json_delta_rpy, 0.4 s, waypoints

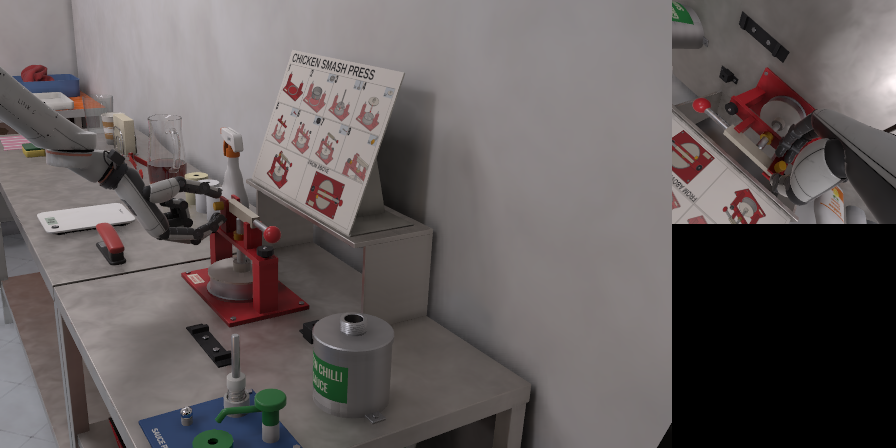R 657 207 177, 100 -1 -2, -2 -17 -99, 30, tips 21 42 176, 33 94 178, 9 93 177, -14 57 91, -31 56 81. Base. Camera 186 -1100 615, 47 82 -33, 87 -49 2

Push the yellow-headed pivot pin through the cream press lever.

{"arm": {"position": {"x": -6.9, "y": -0.2, "z": -0.1}, "rotation": {"roll": 0.0, "pitch": -0.2, "yaw": 0.0}, "grip": 0.35, "thumb": {"thumb_x": 0.0, "thumb_y": -9.5, "thumb_z": 0.0}, "index": {"index_x": 0.7, "index_y": 12.6, "index_z": 1.0}, "middle": {"middle_x": -0.1, "middle_y": 12.0, "middle_z": 1.4}, "ring": {"ring_x": 0.0, "ring_y": 0.0, "ring_z": 2.4}, "little": {"little_x": 1.1, "little_y": -0.4, "little_z": 3.5}}, "base": {"forward": -0.1, "left": -0.1, "turn_left": 0.0}}
